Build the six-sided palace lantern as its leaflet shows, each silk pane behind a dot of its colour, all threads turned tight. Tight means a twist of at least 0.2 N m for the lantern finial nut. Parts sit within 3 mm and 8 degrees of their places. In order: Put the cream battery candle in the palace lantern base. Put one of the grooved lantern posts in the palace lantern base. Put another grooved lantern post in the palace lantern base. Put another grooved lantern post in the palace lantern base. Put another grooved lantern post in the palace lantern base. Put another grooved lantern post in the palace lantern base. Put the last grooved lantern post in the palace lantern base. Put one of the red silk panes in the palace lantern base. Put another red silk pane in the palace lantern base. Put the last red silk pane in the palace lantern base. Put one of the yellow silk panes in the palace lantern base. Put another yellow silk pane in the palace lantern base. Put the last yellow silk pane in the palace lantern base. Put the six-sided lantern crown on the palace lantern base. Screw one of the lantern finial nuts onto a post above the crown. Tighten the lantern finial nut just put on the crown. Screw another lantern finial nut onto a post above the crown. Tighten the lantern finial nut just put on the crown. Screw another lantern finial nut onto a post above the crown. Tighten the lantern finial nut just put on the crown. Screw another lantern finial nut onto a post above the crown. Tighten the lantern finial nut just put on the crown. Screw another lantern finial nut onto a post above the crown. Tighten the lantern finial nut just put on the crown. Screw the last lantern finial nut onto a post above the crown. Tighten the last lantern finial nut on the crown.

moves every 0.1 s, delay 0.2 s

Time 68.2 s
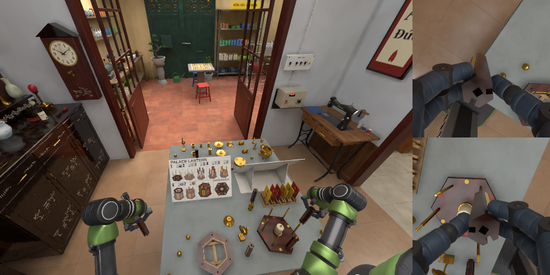C538 R625687347514599505552498414017t500483645i512515646m488519646e573660267 L431672327489598514581500559017t500516646i512484646m488480646e442664239 E494538

R499503499
R499505499501499500500
R499505499
R499505498
R499505498
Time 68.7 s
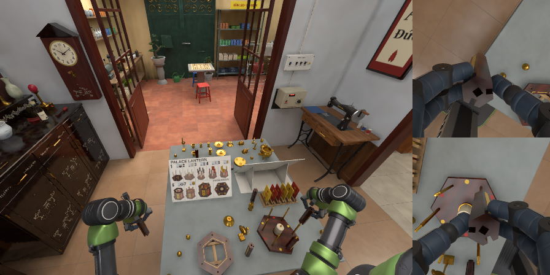C538 R625688347514599506552498415017t500483645i512515646m488519646e573660267 L431672327489598514581500559017t500516646i512484646m488480646e442664239 E494538

R499506498
R499506499
R500506499
R500505499
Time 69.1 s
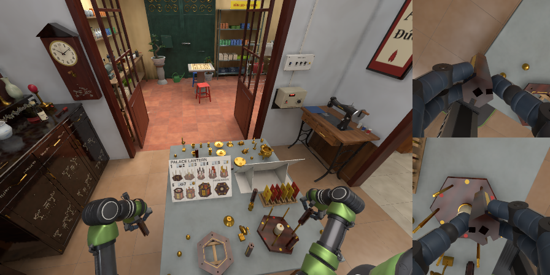C538 R625691347513599506552498415017t500483645i512515646m488519646e572660266 L431672327489598514581500559017t500516646i512484646m488480646e442664239 E494538

R500505499
R499505499
R499505499
R499506499
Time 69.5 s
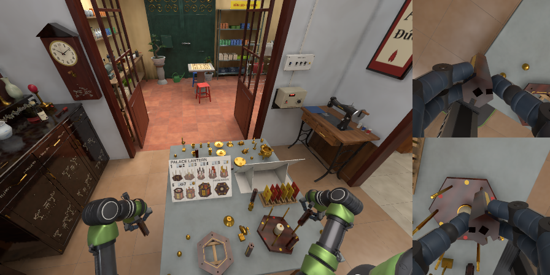C538 R625693347513599506552498415017t500483645i512515646m488519646e572660266 L431672327489598514581500559017t500516646i512484646m488480646e442664239 E494538

R499506499
R499506499
R499504498
hold
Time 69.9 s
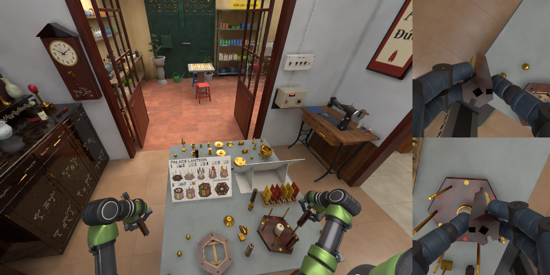C538 R625695347513599506552498415017t500483645i512515646m488519646e572660265 L431672327489598514581500559017t500516646i512484646m488480646e442664239 E494538

hold
hold
R500509499
R500519499
R499528499
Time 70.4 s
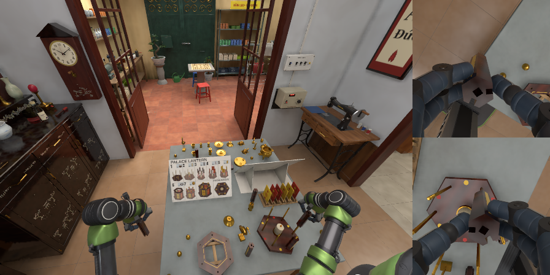C538 R625696347513599506552498415017t500483645i512515646m488519646e571660265 L431672327489598514581500559017t500516646i512484646m488480646e442664239 E494538

R499531499
R499532499
R499532499
R499532499
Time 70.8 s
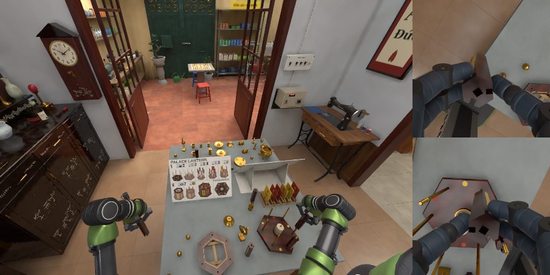C538 R625705347513599506552498415017t500483645i512515646m488519646e571661264 L431672327489598514581500559017t500516646i512484646m488480646e442664239 E494538

R499533499
R499532499
R499529499500500500500
R499523499
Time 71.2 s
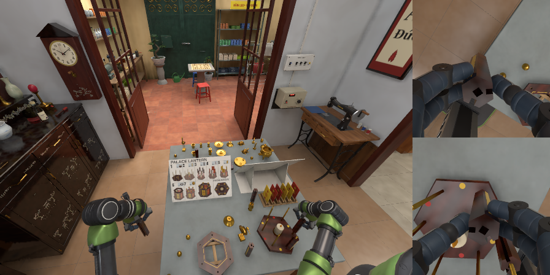C538 R625718347513599506552498415017t500483645i512515646m488519646e570661264 L431672327489598514581500559017t500516646i512484646m488480646e442664239 E494538

R499516499
hold
hold
hold
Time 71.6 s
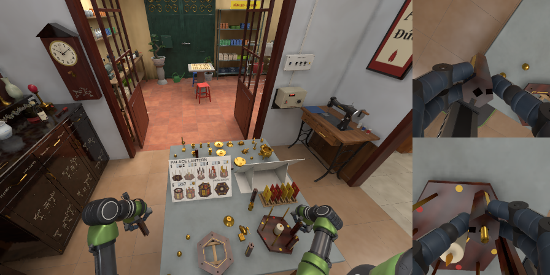C538 R625726347513599506552498415017t500483645i512515646m488519646e570661264 L431672327489598514581500559017t500516646i512484646m488480646e442664239 E494538

Rt500508497i500497499m500489496
Rt500503499i500499500m500496499
Rt500499500i500501500m500501500
Rt500498500i500502500m500502500
Rt500497500i500503500m500503500
Rt500496500i500504500m500504500
Rt500491500i500511500m500508500
Ri500511500m500505500
